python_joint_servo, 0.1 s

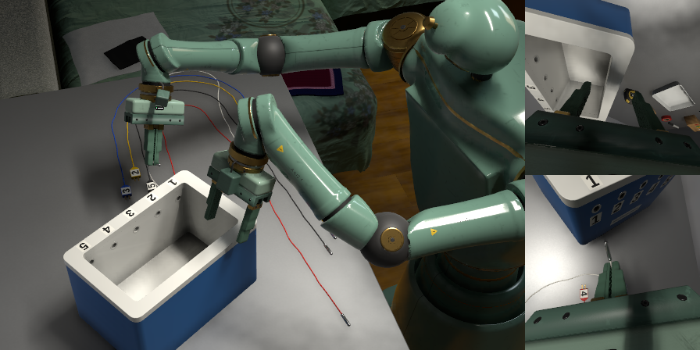R joints 78 41 -35 73 115 -107 140, 672 -292 135, 32 49 -81, 94 -5 34, 1. L joints 96 -8 -51 68 109 -163 146, 626 -7 208, 38 16 -91, -37 93 1, 70. Torso joints 207. Camera 978 896 1302, -30 -64 -71, -91 42 0
right.servo_j([1.354, 0.718, -0.609, 1.266, 1.999, -1.863, 2.443])
right.gripper.move(0.001)
left.servo_j([1.673, -0.139, -0.895, 1.178, 1.899, -2.842, 2.541])
left.gripper.move(0.070)
torso.move(0.207)

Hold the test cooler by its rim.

right.servo_j([1.407, 0.739, -0.614, 1.301, 2.047, -1.903, 2.500])
right.gripper.move(0.000)
left.servo_j([1.781, -0.112, -0.957, 1.180, 2.042, -2.854, 2.607])
torso.move(0.187)
